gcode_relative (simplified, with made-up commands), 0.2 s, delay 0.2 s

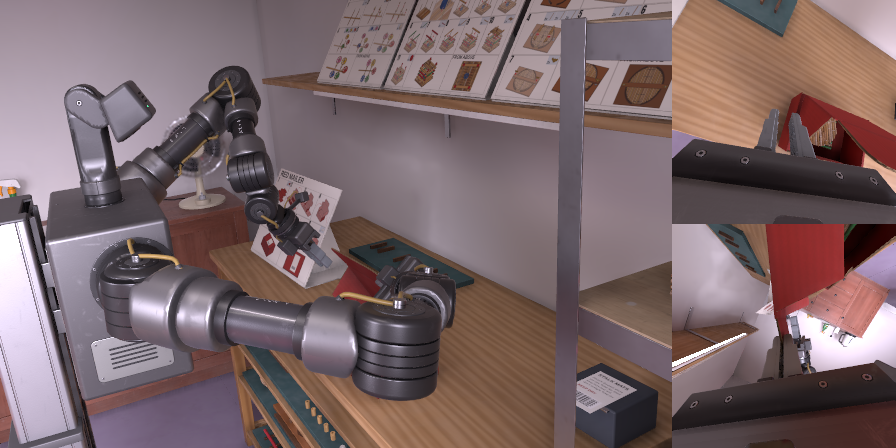R 524 -93 232, 9 97 -24, -78 -8 -62, 2. L 495 166 198, 61 0 -80, 20 -97 16, 16. Base. Camera 38 -1128 720, 34 89 -30, 92 -38 -9

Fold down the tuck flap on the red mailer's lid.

T1 G91 G1 X-9.5 Y-1.1 Z-9.7 A1.2 B-12.2 C-0.2 S0.3
T2 G91 G1 X6.0 Y-37.7 Z24.7 A-4.8 B3.2 C11.5 S16.3
